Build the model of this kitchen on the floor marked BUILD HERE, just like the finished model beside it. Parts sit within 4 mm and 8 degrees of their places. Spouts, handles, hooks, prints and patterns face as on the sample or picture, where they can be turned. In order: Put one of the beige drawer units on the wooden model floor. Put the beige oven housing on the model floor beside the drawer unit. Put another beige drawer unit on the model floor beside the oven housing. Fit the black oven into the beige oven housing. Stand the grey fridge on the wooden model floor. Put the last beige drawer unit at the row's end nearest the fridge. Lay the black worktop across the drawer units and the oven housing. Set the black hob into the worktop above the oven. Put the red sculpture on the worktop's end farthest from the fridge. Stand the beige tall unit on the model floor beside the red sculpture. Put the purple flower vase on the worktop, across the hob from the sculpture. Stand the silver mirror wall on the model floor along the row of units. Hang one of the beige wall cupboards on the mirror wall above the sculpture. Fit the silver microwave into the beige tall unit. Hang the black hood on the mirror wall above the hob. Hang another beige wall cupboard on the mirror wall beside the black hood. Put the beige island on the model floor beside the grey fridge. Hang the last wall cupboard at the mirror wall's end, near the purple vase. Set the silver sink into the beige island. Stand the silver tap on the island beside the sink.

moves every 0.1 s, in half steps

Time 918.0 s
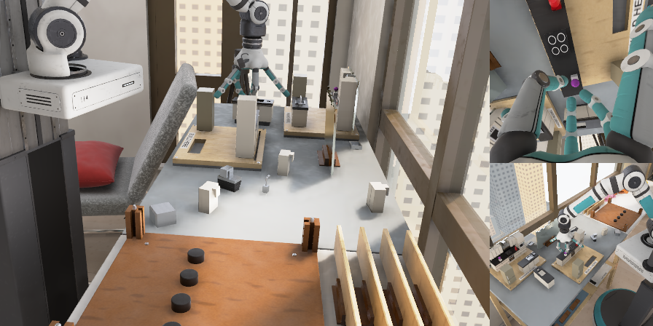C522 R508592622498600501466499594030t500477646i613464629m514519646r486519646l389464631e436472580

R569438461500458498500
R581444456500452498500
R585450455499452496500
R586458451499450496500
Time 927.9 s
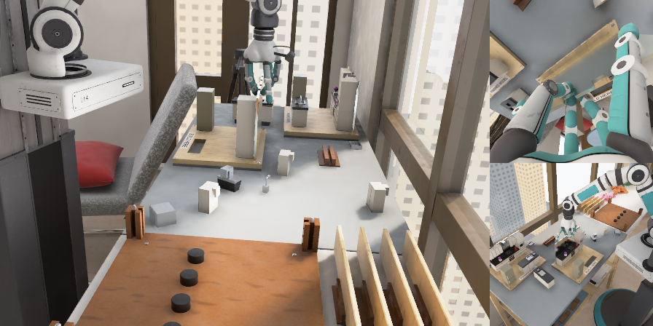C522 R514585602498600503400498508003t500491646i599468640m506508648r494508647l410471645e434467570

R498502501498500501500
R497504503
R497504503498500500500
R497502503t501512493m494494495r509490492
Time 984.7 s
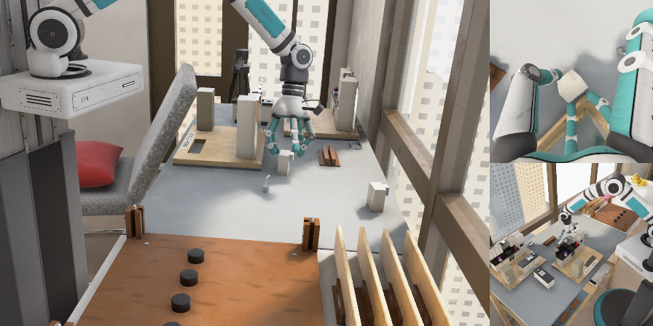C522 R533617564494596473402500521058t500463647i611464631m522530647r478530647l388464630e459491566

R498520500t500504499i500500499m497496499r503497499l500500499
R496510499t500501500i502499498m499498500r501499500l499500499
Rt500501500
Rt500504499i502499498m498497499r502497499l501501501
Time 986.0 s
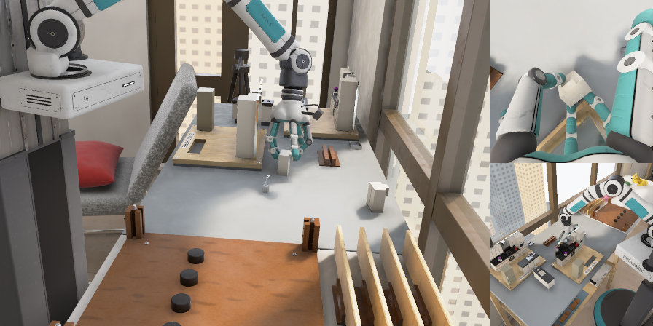C522 R533620564494596473402500521040t500472647i610464632m516522647r483523646l389464631e460492566

R498488500t500507498i494502505m497495498r503495498l506502505
R498478500i494502505l506502505
R497474497l506502505
R497476497i499500501l506502505
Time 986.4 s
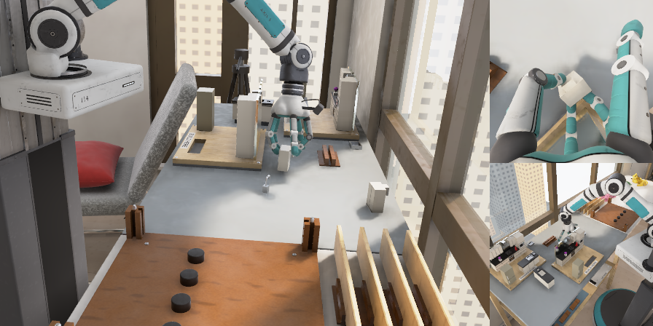C522 R533616564494596473402500521039t500472647i602467638m516522647r484522646l396467637e459490566

R496486499
R498494500t500506497l502500501
hold
hold
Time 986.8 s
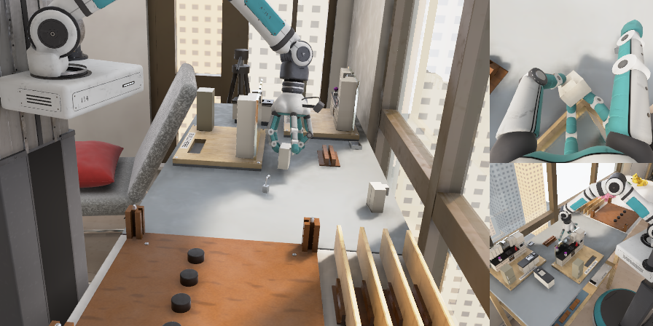C522 R533615564494596473402500521039t500472647i602466638m516522647r484522646l400467640e458490566

R496486501l501501501
R495470505l503501502
R493448511
R490428516l501500500
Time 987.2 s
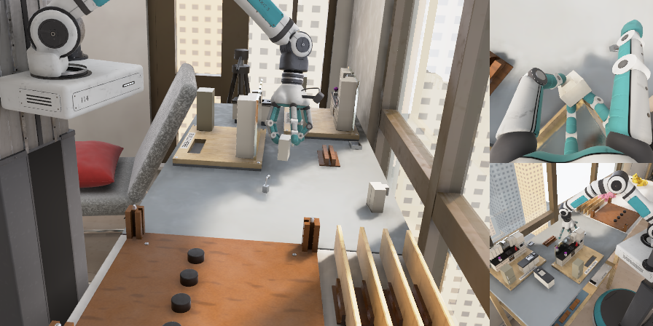C522 R532607565494596473402500521039t500472646i602466638m516522647r484522646l402468641e456486566

R486410521500498500500l501500500
R485400527
R481398536500498500500l503501502
R476404546500496500500
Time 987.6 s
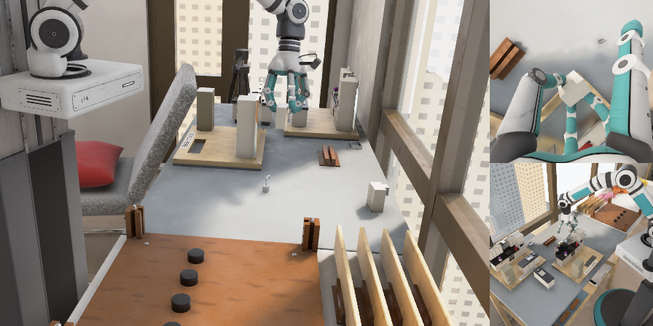C522 R529586573495596473402501520039t500472646i602466638m516522647r484522646l404468642e447477567

R472412557500496500500
R470418565500496500500
R468426572500494500500
R464436580500494498500
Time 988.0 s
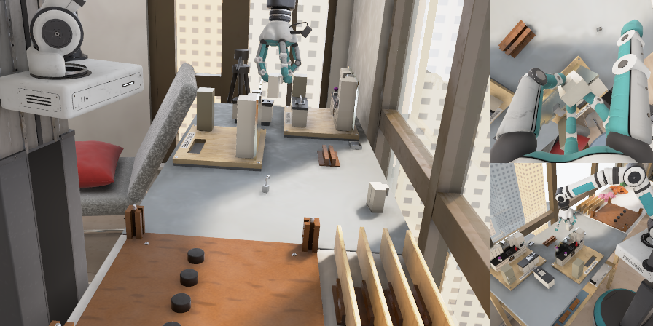C522 R523569588497596473401502516039t500472646i602466638m516522647r484522646l405469643e437470571

R460452587499494498500
R457466590498492500500
R456484594500492500500
R457500592500494498500
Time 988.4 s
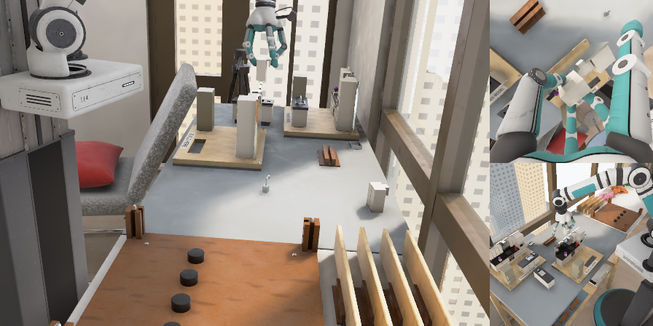C522 R514564608500596472401503510039t500472646i602466638m516522647r484522646l405469643e431468577

R462516579500494498500
R471526561
R483536535500498500500
R493544513
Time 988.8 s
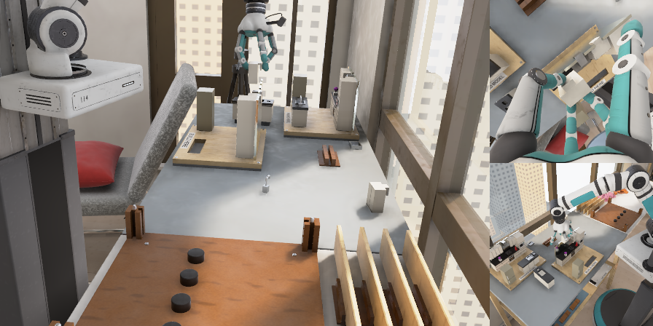C522 R509571620501596471400504507039t500472646i602466638m516522647r484522646l405469643e431470583

R496540501
R496528499
R496514499
hold
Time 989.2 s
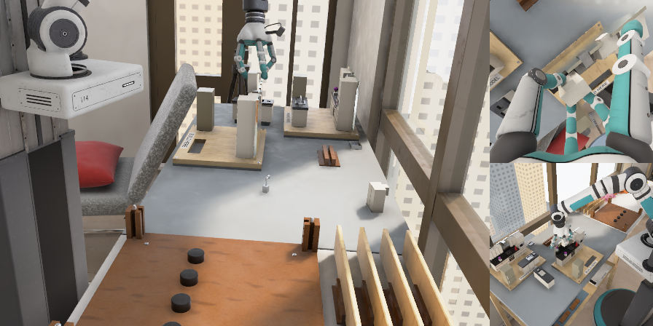C522 R509576620501596471400504507039t500472646i602466638m516522647r484522646l405469643e433472585

Rm498495498r501495499
hold
hold
hold
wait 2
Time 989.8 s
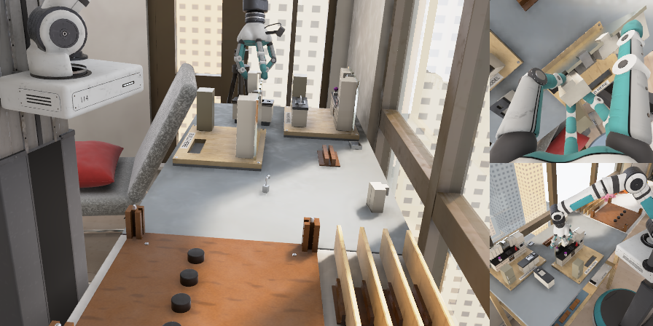C522 R509576620501596471400504507039t500472646i602466638m516522647r483522647l405469643e433472585

R499502498502498500500
R500506498503498503500
R500510498503500503500
R499510498503500503500
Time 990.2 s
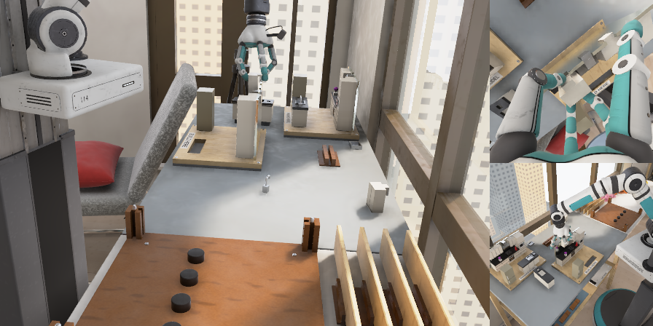C522 R510578620500596473400502507039t500472646i602466638m516522647r483522647l405469643e434472585

R497506497
R499502498
R502500499
R506498499
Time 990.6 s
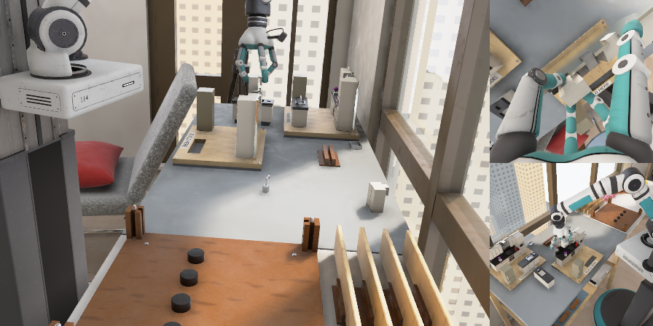C522 R510579620499596474400501507039t500472646i602466638m516522647r483522647l405469643e435473585

R507500498m499495498r503496498
R507502498
R502506499
R498510500
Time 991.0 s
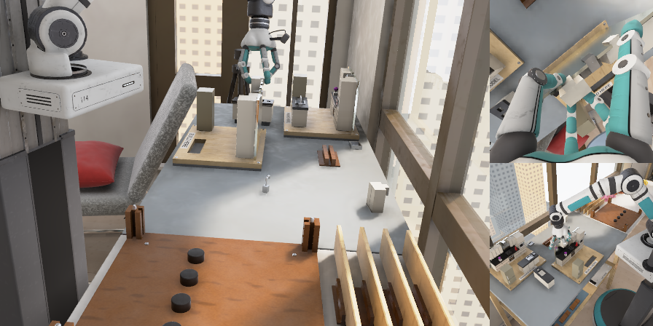C522 R512581620499597474400501507039t500472646i602466638m517522647r484522647l405469643e436474585

R496512499
R499512498
R499510498
R497508497
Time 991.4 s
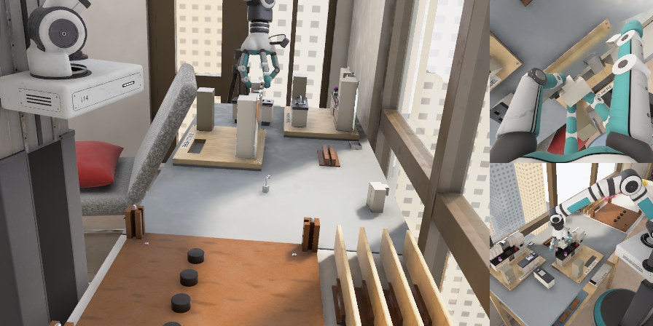C522 R512584620499596474400501507039t500472646i602466638m517522647r484522647l405469643e437475586

R496506499
R496506499
R496506499m498496498r501495498
R496508499
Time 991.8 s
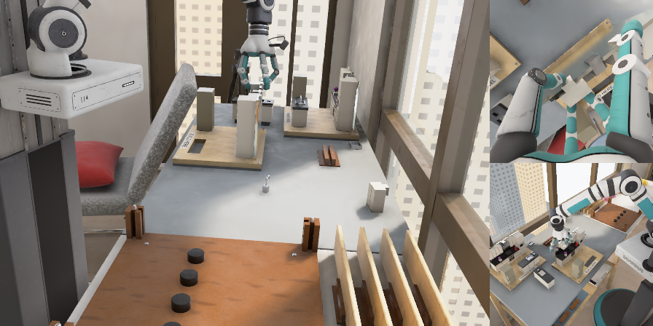C522 R512585620499596474400501507039t500472646i602466638m516522646r484522647l405469643e437475586

R496510499
R496510499
R498504500
hold
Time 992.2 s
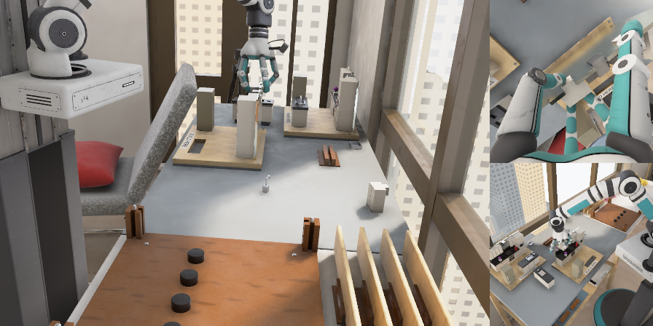C522 R512587620499596474400501507039t500472646i602466638m516522646r484522647l405469643e438476586

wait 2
R497498497t500503499m499498500r501497499
Rt500499500m500499500r500499500
Rm500501500r500501500
Rm501501500r499501500
Rt500500499r499501500
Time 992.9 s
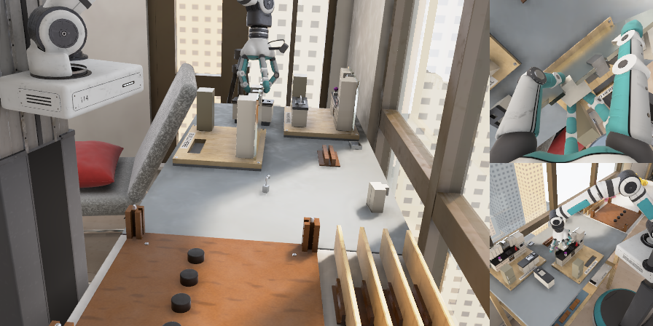C522 R512587620499597474400501507042t500471647i602466638m516523647r483524647l405469643e438476586

Rt500499500m501501500r499501500
Rt500495500m503504500r497504500l499500499
Rt500495500i505498496m503504500r497504500l491497494
Ri506498495m503504500l488496492
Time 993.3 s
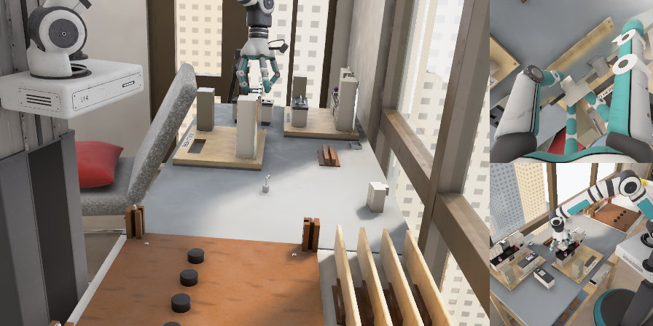C522 R512587620499597474400501507050t500466646i604466637m519527647r481527647l401468640e438476586

Rl487496491
Ri504499496l490497492
Ri504499497
Rl496499496
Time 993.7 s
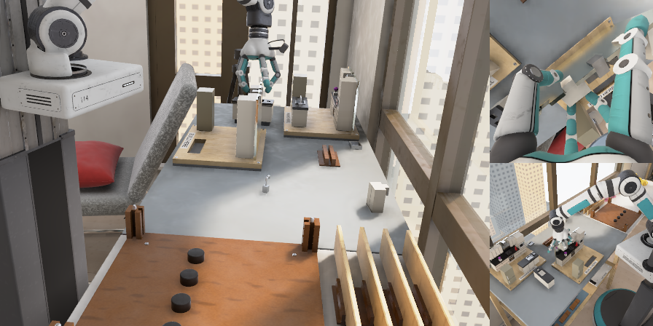C522 R512587620499597474400501507053t500465646i606465635m520528647r480528647l391465633e438476586

Rl496499496
Ri504499497
Ri504499496
hold
